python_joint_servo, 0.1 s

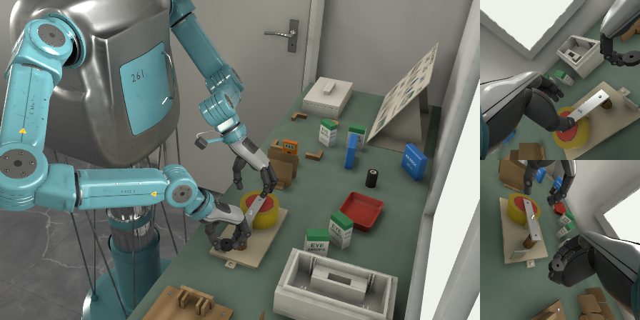R joints 49 58 -72 106 56 -40 10, 446 -228 113, 0 -1 -100, 76 64 0, 23, tips 16 28 124, 24 66 125, 6 66 125. L joints 43 0 -66 93 3 -94 66, 440 -57 147, -1 0 -100, -100 1 1, 49, tips 15 -15 124, 21 -79 125, 4 -79 125. Torso joints 426. Base. Camera 759 -917 846, -32 77 -56, 92 39 2
right.servo_j([0.851, 1.020, -1.259, 1.844, 0.980, -0.700, 0.180])
right.gripper.move(0.023)
right.move_thumb(0.016, 0.028, 0.124)
right.move_index(0.024, 0.066, 0.125)
right.move_middle(0.006, 0.066, 0.125)
left.servo_j([0.745, 0.007, -1.152, 1.626, 0.057, -1.633, 1.150])
left.gripper.move(0.049)
left.move_thumb(0.015, -0.015, 0.124)
left.move_index(0.021, -0.079, 0.125)
left.move_middle(0.004, -0.079, 0.125)
torso.move(0.426)
base.move(0.000, 0.000, 0.000)

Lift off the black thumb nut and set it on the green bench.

right.servo_j([0.740, 1.002, -1.226, 1.788, 0.776, -0.658, 0.403])
right.gripper.move(0.008)
right.move_thumb(0.018, 0.048, 0.118)
right.move_index(0.023, 0.058, 0.122)
right.move_middle(0.006, 0.057, 0.121)
left.servo_j([0.725, -0.028, -1.178, 1.537, 0.023, -1.567, 1.171])
left.gripper.move(0.050)
left.move_thumb(0.015, -0.014, 0.124)
